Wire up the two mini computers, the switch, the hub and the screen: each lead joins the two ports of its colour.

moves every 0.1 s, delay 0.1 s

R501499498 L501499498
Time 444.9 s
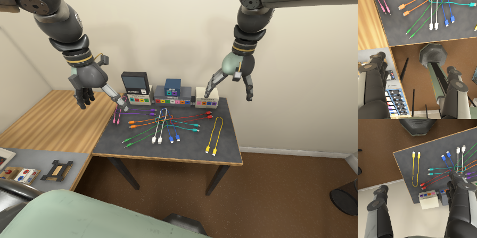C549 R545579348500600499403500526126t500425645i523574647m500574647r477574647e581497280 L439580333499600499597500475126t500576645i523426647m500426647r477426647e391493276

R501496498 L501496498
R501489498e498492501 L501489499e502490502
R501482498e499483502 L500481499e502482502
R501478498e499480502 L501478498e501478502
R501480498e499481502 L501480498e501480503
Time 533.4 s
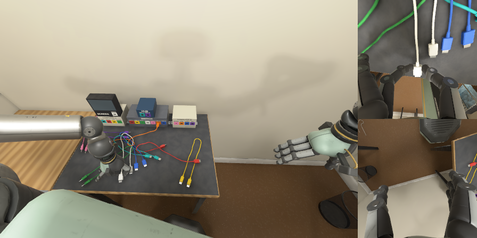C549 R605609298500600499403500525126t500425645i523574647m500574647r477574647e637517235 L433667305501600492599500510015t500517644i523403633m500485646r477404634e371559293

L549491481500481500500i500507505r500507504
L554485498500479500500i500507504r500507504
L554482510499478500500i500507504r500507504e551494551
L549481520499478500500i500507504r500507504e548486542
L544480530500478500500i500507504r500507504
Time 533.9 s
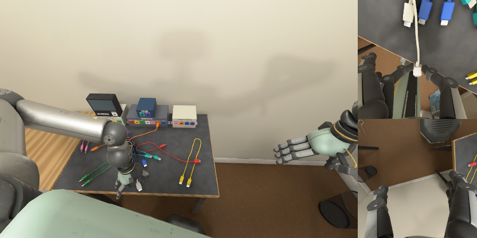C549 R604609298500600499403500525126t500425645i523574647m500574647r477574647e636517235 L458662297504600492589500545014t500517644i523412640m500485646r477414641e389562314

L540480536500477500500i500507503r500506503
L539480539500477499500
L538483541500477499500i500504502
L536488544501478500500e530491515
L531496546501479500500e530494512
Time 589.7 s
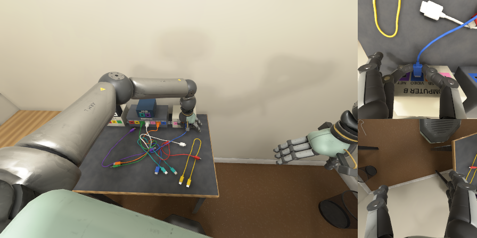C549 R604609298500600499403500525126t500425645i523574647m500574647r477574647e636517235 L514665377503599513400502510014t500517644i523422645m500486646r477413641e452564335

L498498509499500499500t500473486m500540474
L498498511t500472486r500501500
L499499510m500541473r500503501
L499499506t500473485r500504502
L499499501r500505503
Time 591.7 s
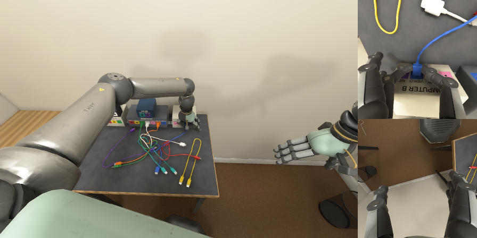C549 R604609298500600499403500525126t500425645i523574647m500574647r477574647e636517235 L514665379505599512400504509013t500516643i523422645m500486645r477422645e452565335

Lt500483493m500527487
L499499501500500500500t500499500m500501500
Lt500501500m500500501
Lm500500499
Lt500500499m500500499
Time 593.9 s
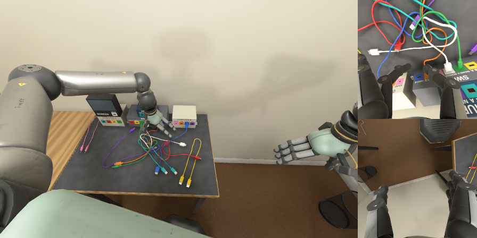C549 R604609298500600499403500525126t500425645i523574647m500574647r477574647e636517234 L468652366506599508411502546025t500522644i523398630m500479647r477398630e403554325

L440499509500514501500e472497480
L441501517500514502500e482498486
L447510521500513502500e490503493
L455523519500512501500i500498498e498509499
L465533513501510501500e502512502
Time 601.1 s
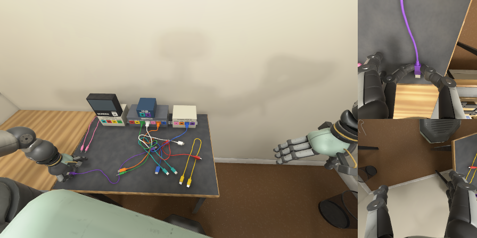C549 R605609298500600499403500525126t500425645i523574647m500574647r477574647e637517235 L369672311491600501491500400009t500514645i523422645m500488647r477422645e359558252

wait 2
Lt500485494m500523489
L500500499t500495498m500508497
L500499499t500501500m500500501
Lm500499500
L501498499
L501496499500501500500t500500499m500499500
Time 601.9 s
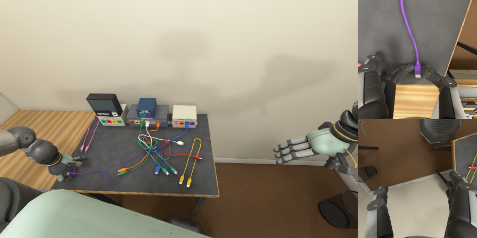C549 R605609299500600499403500525126t500425645i523574647m500574647r477574647e637517235 L369672311491600501491500400012t500516645i523422645m500487647r477422645e359558252

L504485499500504500500t500503499m500498499
L511473499500509500500t500506500i500492496m500494499r500492496
L528469499500523500500t500506500i500484491m500493499r500485491e500500491
L544471500500537501500i500484490m500496500r500484491e499501497
L548476501501543501500t500501500i500485490m500499500r500485490
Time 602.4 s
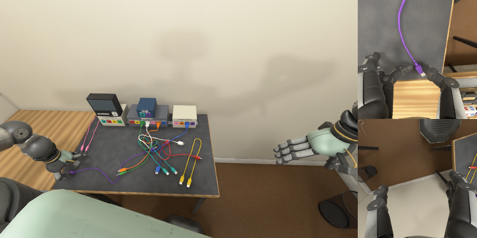C549 R605609298500600499403500525126t500425645i523574647m500574647r477574647e637517235 L375663311492600502473500404022t500521645i523415641m500481647r477416642e359558248

L547481501500545500500i500490493m500501500r500489492
L546486500500545500500t500499500i500493495r500493494
L544490500501546500500i500497497
L542495500501545500500r500498498e501502519
L542498500500545500500i500498498e502503526
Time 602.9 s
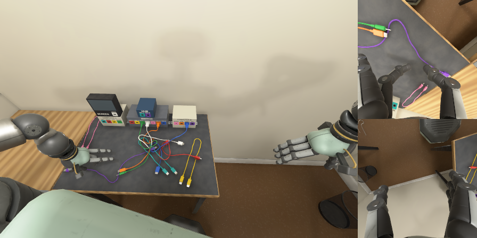C549 R605609298500600499403500525126t500425645i523574647m500574647r477574647e637517235 L400654312495599509410500457024t500522645i523399630m500480647r477399631e359556253

L540499501500544500500r500499499e503503528
L540499501501545500500
L539499501501546499500
L539499500501546499500
L539499500501545499500
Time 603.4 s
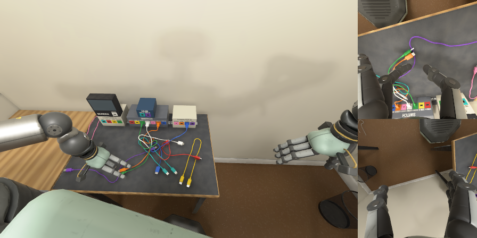C549 R605609298500600499403500525126t500425645i523574647m500574647r477574647e637517235 L423653313504599510409500542024t500521645i523399631m500480647r477398629e361557269

L539499501500544499500
L540499501500545499500
L541500502501545500500
L543502502501546499500e530500550
L543505501500546499500
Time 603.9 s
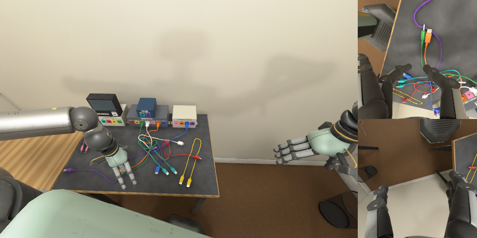C549 R605609298500600499403500525126t500425645i523574647m500574647r477574647e637517235 L445653314512599503472500596024t500521645i523399631m500480647r477398629e370559291

L544508502500544499500
L546512501500544499500
L549516502500544499500
L549520502500541500500e559511542
L539525501501529500500e551512530
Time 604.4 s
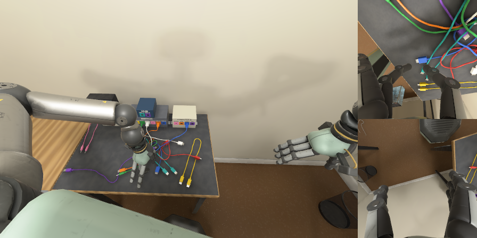C549 R604609298500600499403500525126t500425645i523574647m500574647r477574647e636517235 L470659315511599492555501583024t500521645i523399631m500480647r477398629e394562318

L523526500501515499500e532515514
L510517499500506499500e515509506
L502506499e505503502
hold
hold
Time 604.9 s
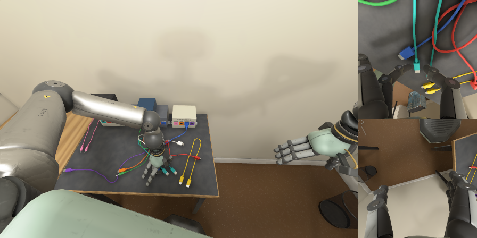C549 R604609298500600499403500525126t500425645i523574647m500574647r477574647e636517234 L483669315509599489577501564024t500521645i523399631m500480647r477398629e409567327

hold
hold
L498499499
L498499499
hold
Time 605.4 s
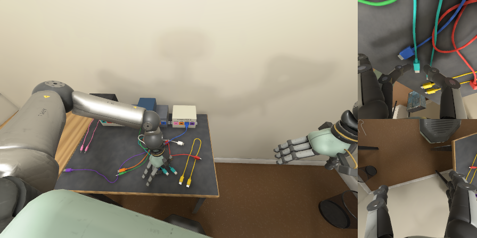C549 R604609298500600499403500525126t500425645i523574647m500574647r477574647e636517235 L482669315509599489577500564024t500521645i523399631m500480647r477398629e409567327

hold
L500499501502501501500
L501500501503501502500
L501503500502501502500
L500507500
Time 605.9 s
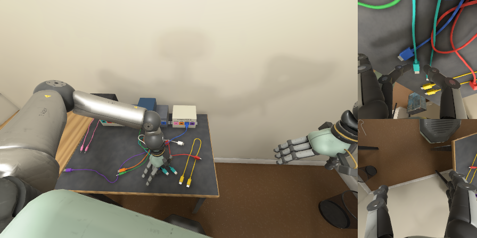C549 R604609298500600499403500525126t500425645i523574647m500574647r477574647e636517235 L483669315507599491577500563024t500521645i523399631m500480647r477398629e411567327

L501507501
L502505502
hold
hold
hold
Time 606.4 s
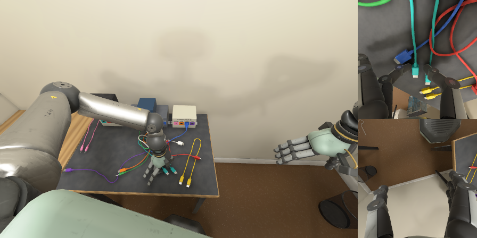C549 R604609298500600499403500525126t500425645i523574647m500574647r477574647e636517235 L483672316506599492578500563024t500521645i523399631m500480647r477398629e413568328

L498499499
L496499498
hold
L499499498
L501499498
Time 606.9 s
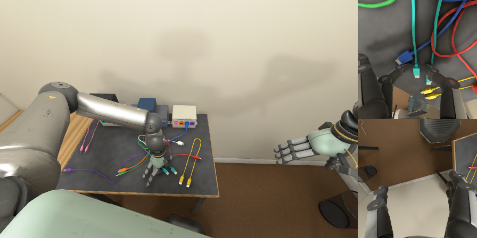C549 R604609298500600499403500525126t500425645i523574647m500574647r477574647e636517235 L482672316506599492578500563024t500521645i523399631m500480647r477398629e412568328

L502500497
hold
hold
hold
L499503500t500497500i500498498m500503500
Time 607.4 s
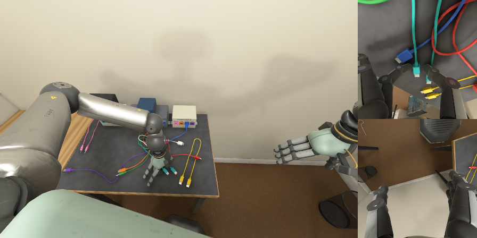C549 R604609298500600499403500525126t500425645i523574647m500574647r477574647e636517235 L483672315506599492578500563024t500521645i523399631m500480647r477398629e412568328

L498506500t500496500m500505500
Lt500496500
L497505500t500496500m500505500
Lm500505500
L496505500t500496500
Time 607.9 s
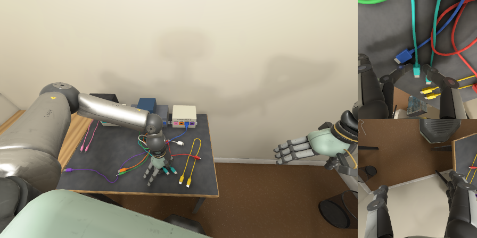C549 R604609298500600499403500525126t500425645i523574647m500574647r477574647e636517235 L483673316507599492578500563018t500519645i523399631m500484646r477398629e412569328

L495503500t500496500m500505500
L495498499t500496500
L496484498500498501500t500497499i500498498m500504498
L494468497500496500500t500490496i500501500m500516493r500504504
L479462490499489500500t500483492i500503503m500527485r500506505
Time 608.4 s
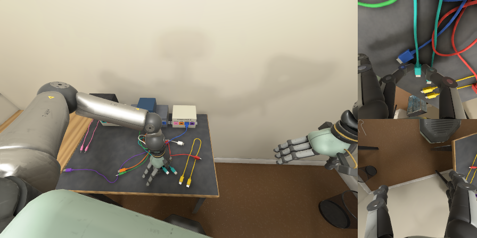C549 R604609298500600499403500525126t500425645i523574647m500574647r477574647e636517235 L482670316507599492577500564012t500517645i523400631m500487647r477398629e411567327

L463464484499481499500t500481491i500506504m500529484r500506505
L449473484499476499500t500480491i500506504m500529484r500506505
L440481489499474499500i500506504r500506505
L438486495499472498500i500507504r500507505
L439489499499470498500i500507504
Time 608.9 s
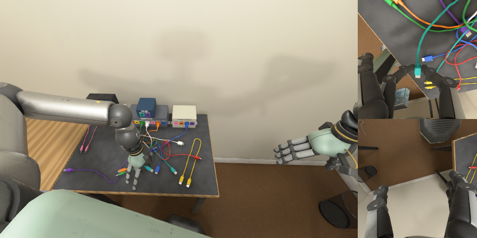C549 R604609298500600499403500525126t500425645i523574647m500574647r477574647e636517235 L461654310510599494550500587009t500515644i523408637m500489646r477405636e384559310

L440491503499468498500i500507504
L440493508500467499500t500481491i500507504r500505503
L440496516500466499500i500507504r500505503
L441499522500465499500e488501450
L443500524500465499500i500504502r500504502e492503460
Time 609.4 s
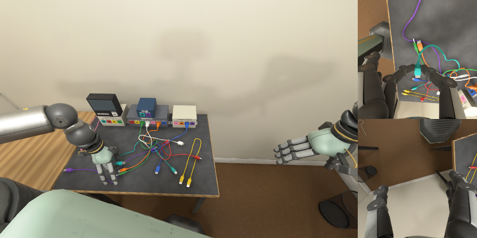C549 R605609298500600499403500525126t500425645i523574647m500574647r477574647e637517235 L428649315515599502491500600009t500515644i523418643m500489646r477413641e361557271

L444500525501466499500e496504472
L444501528501466499500
L449501532501466499500r500503501
L457503540501467500500
L466505549502470500500r500503501
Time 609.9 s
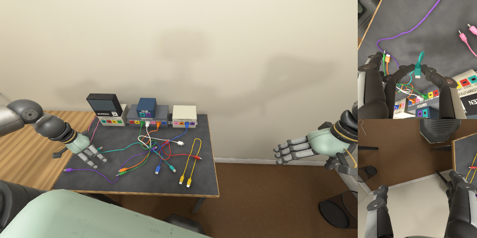C549 R605609299500600499403500525126t500425645i523574647m500574647r477574647e637517235 L397650331514598513431501572009t500515644i523422645m500489646r477418643e359558257

L471506554502471500500r500503501
L475507554502472501500
L484513555502475501500
L492519554502479501500
L498522544501486501500
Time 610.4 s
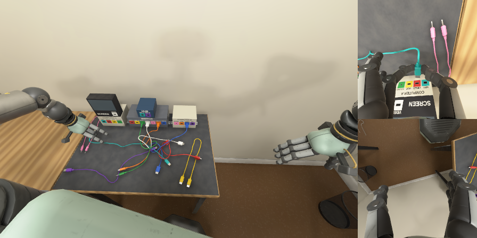C549 R605609298500600499403500525126t500425645i523574647m500574647r477574647e637517235 L382655360506598520403500526009t500515644i523422645m500489646r477422645e364557277

L502522534501492501500
L503513521e514503526
L502503511e509500515
L501498504e504500507
Le502500503
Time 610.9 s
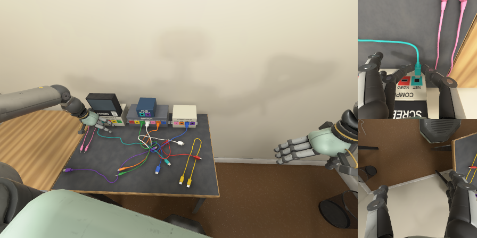C549 R604609298500600499403500525126t500425645i523574647m500574647r477574647e637517234 L381664376502598521401500511009t500515644i523422645m500489646r477422645e372559294

hold
hold
hold
hold
hold
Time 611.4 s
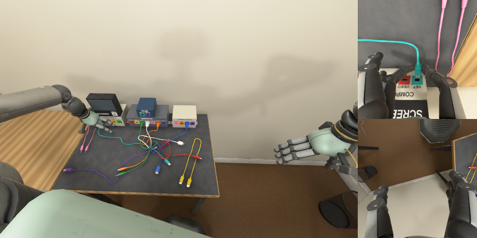C549 R605609298500600499403500525126t500425645i523574647m500574647r477574647e637517235 L381664377502598522401500512009t500515644i523422645m500489646r477422645e372559295

L501498498
hold
hold
hold
L502499505500499498500
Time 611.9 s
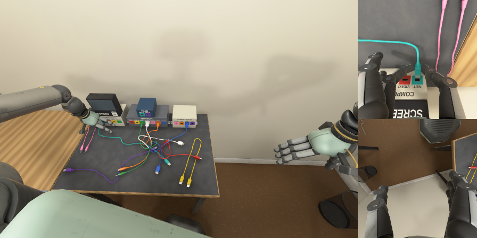C549 R605609298500600499403500525126t500425645i523574647m500574647r477574647e637517235 L382664377502598522401499512009t500515644i523422645m500489646r477422645e372559295

L502499511500498497500
L501499510500499498500
L501499506
L501499505
L501499505
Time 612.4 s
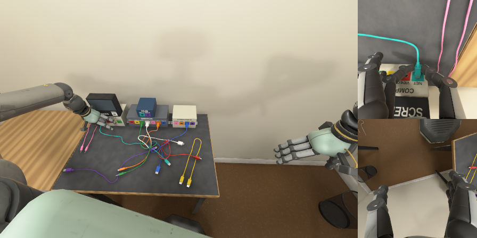C549 R605609298500600499403500525126t500425645i523574647m500574647r477574647e637517234 L382664381505598521401503510009t500515644i523422645m500489646r477422645e374559298

L501498504
hold
hold
L501499505502504500500t500478489m500534480
L500499508504508499500t500470483m500543469r500499500
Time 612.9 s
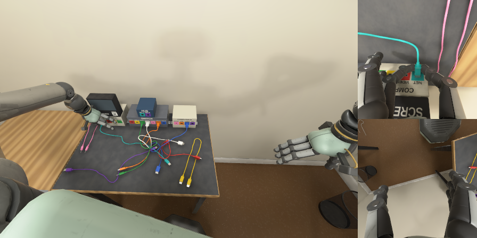C549 R605609298500600499403500525126t500425645i523574647m500574647r477574647e637517235 L382664382505598521401503511009t500515644i523422645m500489646r477422645e375559300

L501498510504508499500t500469482m500544467
L502497513504505500500r500501500
L504497514m500544466r500501500
L504497515t500470482
L504497516
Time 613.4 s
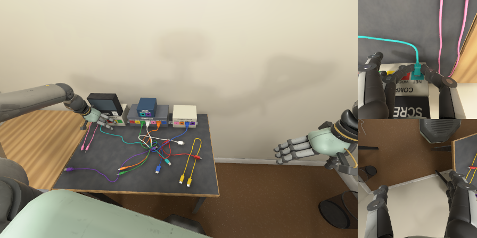C549 R605609299500600500403500525126t500425645i523574647m500574647r477574647e637517236 L382665385507597523402503519008t500514644i523422645m500489646r477423645e376560302

L504496515
L503497508
L502497501
L501498499
L502498500
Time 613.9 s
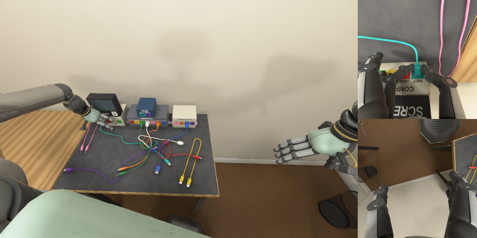C549 R605609299500600499403500525126t500425645i523574647m500574647r477574647e637517235 L382664384508597525402503519008t500514643i523422645m500489646r477422645e375560299

L502498500501501500500
L502498501
Lt500477488m500536477
Lt500492497m500514495
Lt500501500m500501500
Lm500499500
Lt500500499
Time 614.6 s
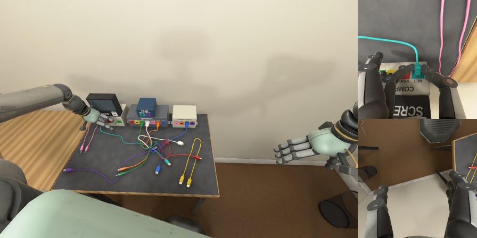C549 R605609298500600499403500525126t500425645i523574647m500574647r477574647e637517235 L382664384508596525402503520012t500516644i523422645m500487647r477422645e374560298

Lt500500499m500500499
Lt500501500i500498499m500499500r500498499
Lt500501500
L501498499m500499500
L501496498
L501492497
L502483493500497500500
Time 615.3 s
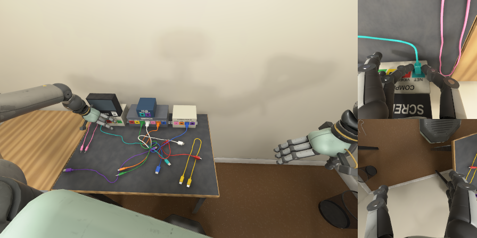C549 R605609298500600499403500525126t500425645i523574647m500574647r477574647e637517235 L382663384508596525402503520015t500518644i523420644m500485646r477421644e374560298

L505474485499493500500
L517474470499484500500i500492495m500499500r500491496
L529481457498474500500t500500501i500486492m500498500r500484491
L535489451497467500500t500501501i500486492r500484490
L537496450497463499500i500488492r500487491
